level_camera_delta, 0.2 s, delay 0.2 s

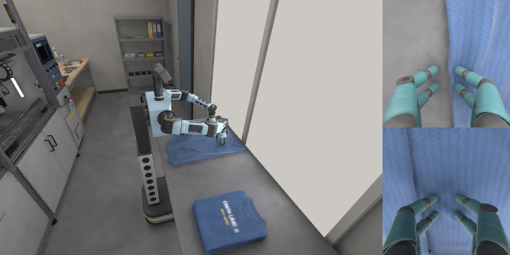R 265 973 1205, 0 100 0, -27 0 96, 31, tips 19 -23 131, 19 24 131, -19 24 131, -19 -23 130. L 200 973 1436, 0 100 0, 27 0 -96, 29, tips 18 23 131, 19 -23 131, -19 -23 131, -19 23 131. Base. Camera 1810, 0 56 83, 100 -1 0

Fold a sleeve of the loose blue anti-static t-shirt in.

R500502500500500500499t500500500i500499501m500499500r500500501 L496501517500500500500t499500500i500500500m500500500r500499500
